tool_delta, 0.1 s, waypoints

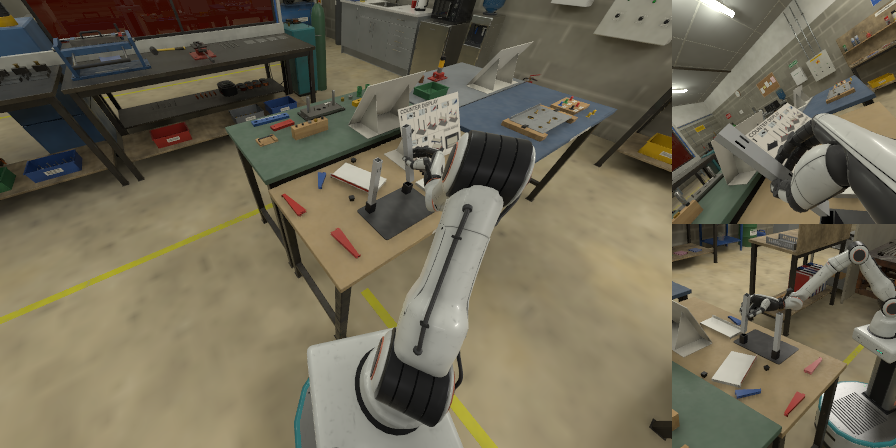R 306 552 839, -50 31 81, 80 -19 57, 19, tips 21 47 177, 34 87 178, 9 87 178, -14 61 79, -31 60 72. Base. Head -11 49. Camera 756, 0 76 65, 100 0 0

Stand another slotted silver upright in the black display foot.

R498500500500500502485t503527491i497488496m499486494r500500499l501499501 B500500500 E501500
